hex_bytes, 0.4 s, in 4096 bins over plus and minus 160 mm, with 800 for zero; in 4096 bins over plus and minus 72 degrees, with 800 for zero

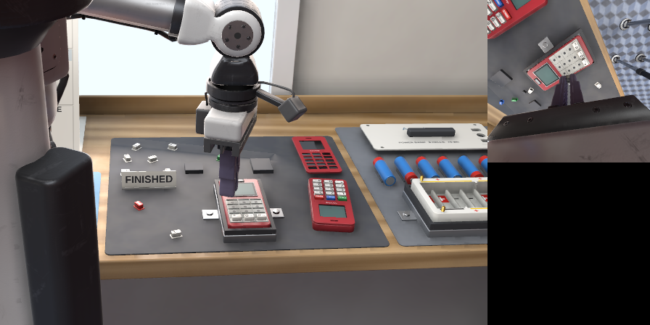R 7 499 892, 0 100 1, -21 1 -98, 7. Base. Camera 554, 2 46 89, 100 -5 0

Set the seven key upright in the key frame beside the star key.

89090685E7FB7F8654EF8800800800
